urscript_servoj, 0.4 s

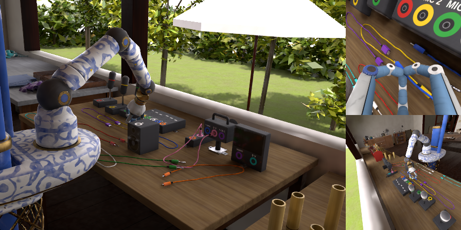R joints -10 54 6 87 46 39 68, 574 263 803, 2 55 -84, -2 -84 -55, 3, tips 0 -8 130, 9 4 132, -10 4 132. Torso joints 513. Base. Camera -429 -1058 1376, 67 68 -31, 72 -69 5
servoj([-0.1682, 0.9449, 0.1072, 1.5201, 0.7968, 0.6859, 1.1921])
rq_move(250)
set_thumb([0.000, -0.008, 0.130])
set_index([0.009, 0.004, 0.132])
set_middle([-0.010, 0.004, 0.132])
set_torso([0.513])
set_base([0.000, 0.000, 0.0000])

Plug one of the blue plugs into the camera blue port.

servoj([-0.1686, 0.9407, 0.1063, 1.5208, 0.7952, 0.6902, 1.1949])
rq_move(255)
set_thumb([0.000, -0.006, 0.129])
set_index([0.002, 0.001, 0.127])
set_middle([-0.002, 0.001, 0.127])
